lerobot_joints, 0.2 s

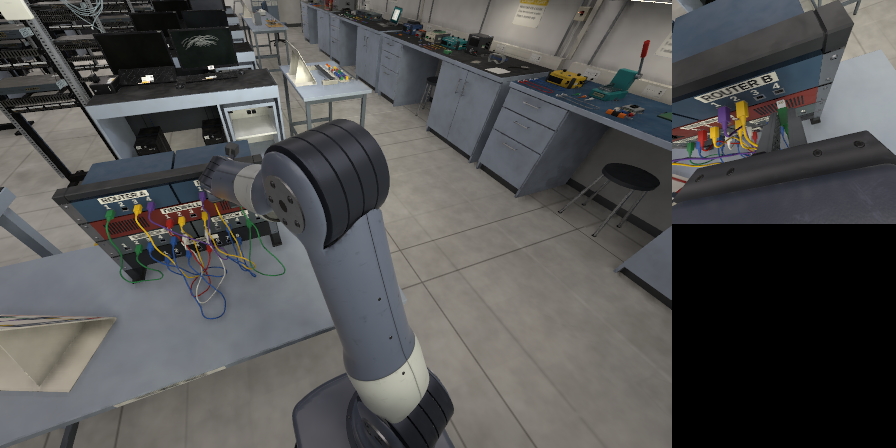R joints -24 31 80 -34 31 48, 647 188 302, 71 0 -70, 0 -100 0, 13. Torso joints 525. Base. Head -20 45. Camera 18 126 753, 66 -24 -71, -34 -94 0
{"j1.pos": -23.6, "j2.pos": 31.2, "j3.pos": 79.7, "j4.pos": -34.2, "j5.pos": 30.7, "j6.pos": 47.5, "grip.pos": 12, "t1.pos": 524.8, "forward.pos": 0.0, "left.pos": 0.0, "turn_left.pos": 0.0, "pan.pos": -20.1, "tilt.pos": 45.0}

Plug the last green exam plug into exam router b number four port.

{"j1.pos": -23.5, "j2.pos": 31.6, "j3.pos": 79.1, "j4.pos": -33.8, "j5.pos": 30.8, "j6.pos": 47.1, "grip.pos": 0, "t1.pos": 524.8, "forward.pos": -0.1, "left.pos": 0.0, "turn_left.pos": 0.0, "pan.pos": -20.1, "tilt.pos": 45.0}
